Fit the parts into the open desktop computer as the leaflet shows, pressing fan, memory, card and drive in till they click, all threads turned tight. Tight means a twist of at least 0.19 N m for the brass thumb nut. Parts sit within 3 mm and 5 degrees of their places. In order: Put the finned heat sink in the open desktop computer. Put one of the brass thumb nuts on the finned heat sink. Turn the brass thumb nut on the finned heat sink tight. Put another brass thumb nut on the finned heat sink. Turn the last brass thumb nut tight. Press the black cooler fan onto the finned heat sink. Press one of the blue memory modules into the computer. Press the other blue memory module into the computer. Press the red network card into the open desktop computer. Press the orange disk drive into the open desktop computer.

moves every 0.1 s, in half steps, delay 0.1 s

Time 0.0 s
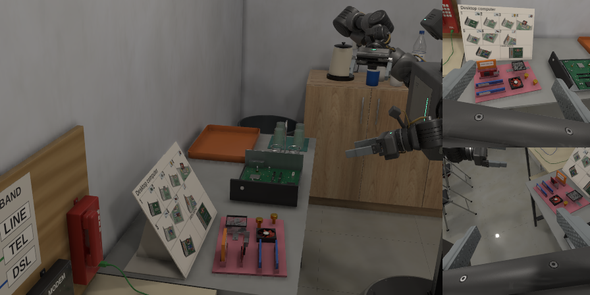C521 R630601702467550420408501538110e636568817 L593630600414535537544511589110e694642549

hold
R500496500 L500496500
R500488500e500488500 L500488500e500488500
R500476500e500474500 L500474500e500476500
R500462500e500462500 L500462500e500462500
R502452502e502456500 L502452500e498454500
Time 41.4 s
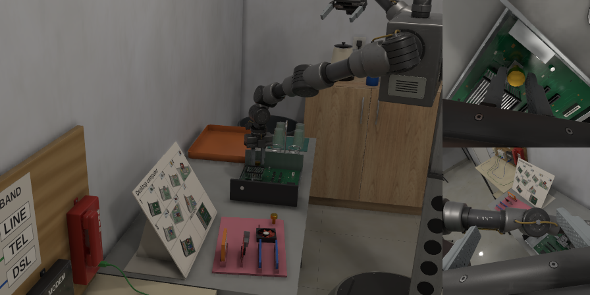C521 R606556740441550437427501569110e653523845 L541709763500600500594500534028e580610723

L502500500500372500500e500500500
L500500500500372500500e500500500
L500500498500374500500e496498500
L500500500500374500500e500500500
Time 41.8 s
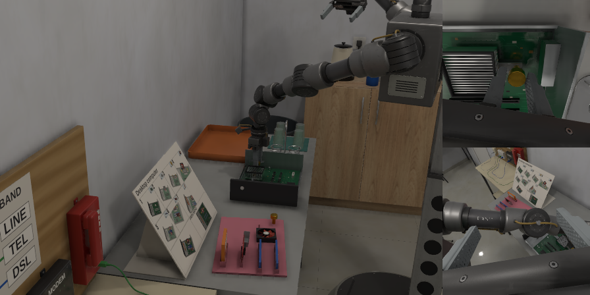C521 R606556740441550437427501569110e653523845 L541709763500600500534500594028e580610723

L500500500500372500500e500500502
L500500500500372500500e504502502
L500500500498372500500e502500502
L500498500500372500500e500500500
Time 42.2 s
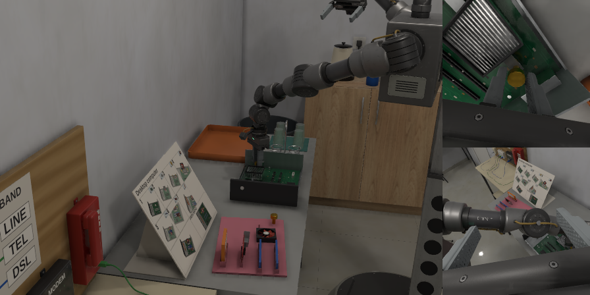C521 R606556740441550437427501569110e653523845 L541709763500600500449500586028e580610723

L500498500500372500500e498498500
L500500498500372500500e500500498
L502500498500372500500e502502500
L502500498500372500500e498500500
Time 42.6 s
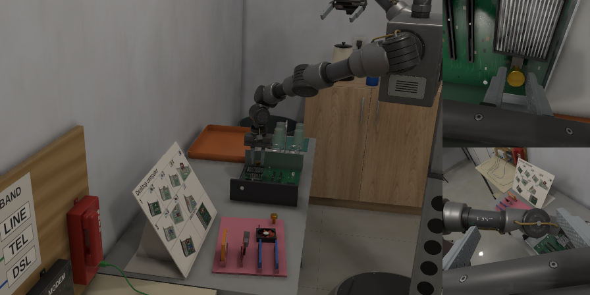C521 R606556740441550437427501569110e653523845 L541709763500600500401500515028e580610723

L500500500500372500500e498498500
L498500500500372500500e500500500
L500500500500372500500e502500502
L500500498500374498472e502502500
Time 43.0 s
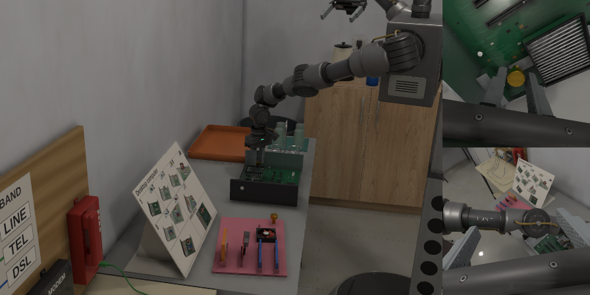C521 R606556740441550437427501569110e653523845 L541709763500600500426500433028e580610723

L500498500500404500500e500500500
L500500500500450500500
L500500500500486500500
hold
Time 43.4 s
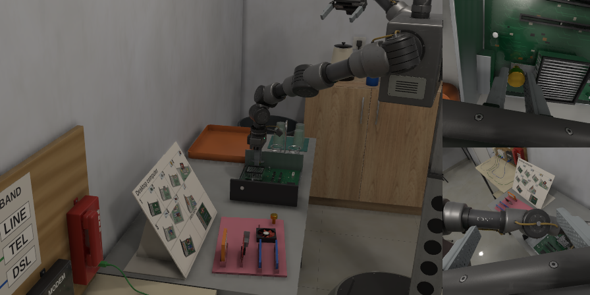C521 R606556740441550437427501569110e653524845 L542709763500600500471500404023e580610724

L498500500500530500500
L498500500500580500500
L500500500500616500500
L500500500500628500500e481478490
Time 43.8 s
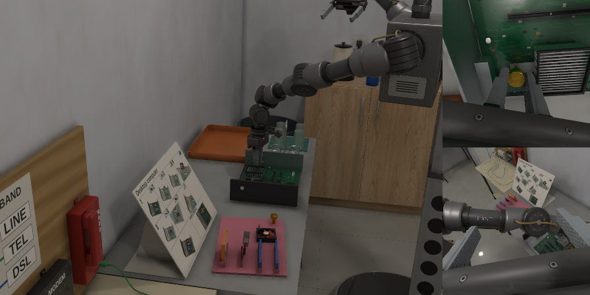C521 R606556740441550437427501569110e653523845 L542709763500600500441500419023e579609723

L500500500500630500500e492490495
L500500500500630500500e500500498
L500500500500630500500e500502498
L500500500500630500500e498498498
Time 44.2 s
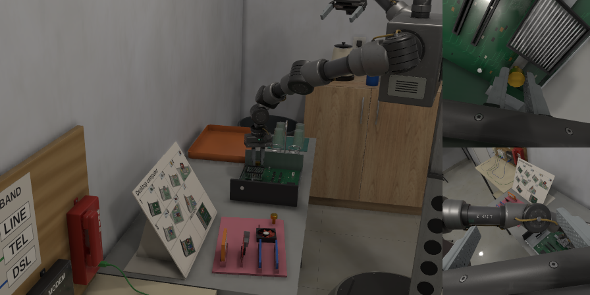C521 R606556740441550437427501569110e653523845 L541709763500600500400500496023e576606722

L500500500500630500500e498498500
L500500500500630500500e500500500
L500500500500630500500e500500500
L500500500500630500500e500500500
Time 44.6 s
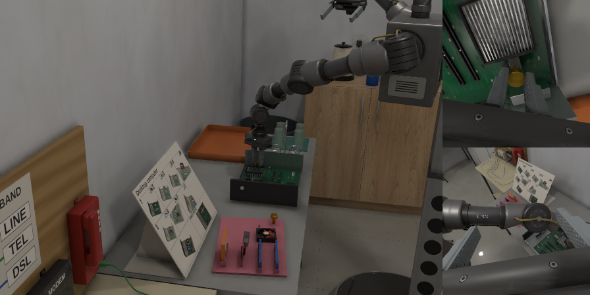C521 R606556740441550437427501569110e653523845 L541709763500600500434500575023e576606722

L500500500500630500500e500500500
L502500498500630500500e498502500
L502500498500630500500e498502500
L502500498500630500500e498502500
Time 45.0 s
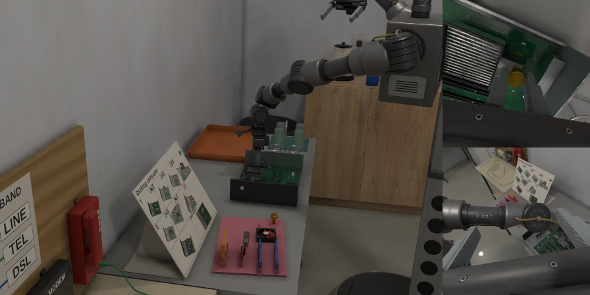C521 R606556740441550437427501569110e653523845 L541709763500600500517500598023e576606721

L502500498500632500500e498502500
L500500498500632500500e498500502
L500500498498630500500e502498502
L500500498498628500500e502498502
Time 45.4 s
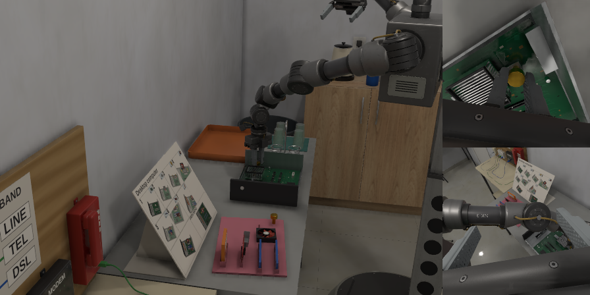C521 R606556740441550437427501569110e653523845 L541709764500600500588500547023e576606721

L500500498500628500500e500500500
L500500498500632500500e500500500
L500500498500632500500e500500500
L500500498500630500500e496496500
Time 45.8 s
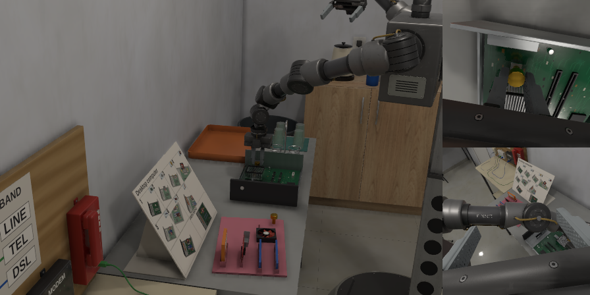C521 R606556740441550437427501569110e653523845 L542710764500600500592500460023e576606721

L500500498500628500500
L500500498500628500500
L500500498500600500500
L500500498500550502500
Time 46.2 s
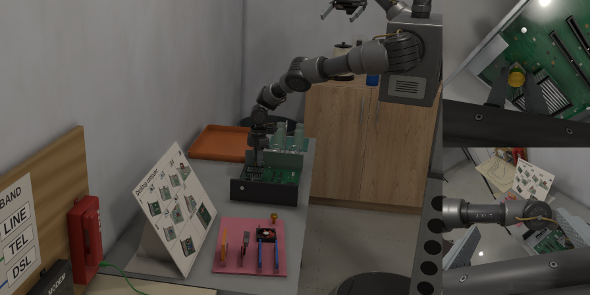C521 R606556740441550437427501569110e653523845 L542710763500600500528500404023e574604721

hold
L498500498500502500500
hold
hold
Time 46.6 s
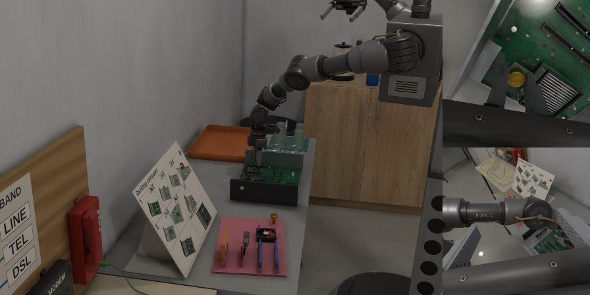C521 R606556740441550437427501569110e653523845 L542710763500600500515500401023e574602721

L498500498500498500510
L498500498500498500505
hold
L500500500
hold
